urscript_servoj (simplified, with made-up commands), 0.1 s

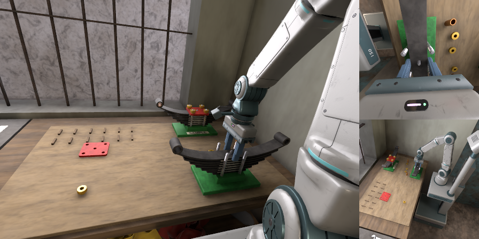R joints 25 6 13 136 -2 38 -102, 374 -71 126, 0 0 -100, 100 2 0, 45. Torso joints 495. Base. Camera -32 256 462, 86 -27 -44, -25 -96 11
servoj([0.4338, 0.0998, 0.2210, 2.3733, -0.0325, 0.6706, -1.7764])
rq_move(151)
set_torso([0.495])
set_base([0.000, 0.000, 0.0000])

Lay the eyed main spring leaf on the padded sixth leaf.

servoj([0.4333, 0.1029, 0.2208, 2.3720, -0.0338, 0.6696, -1.7749])
rq_move(128)
set_base([0.000, 0.000, 0.0002])
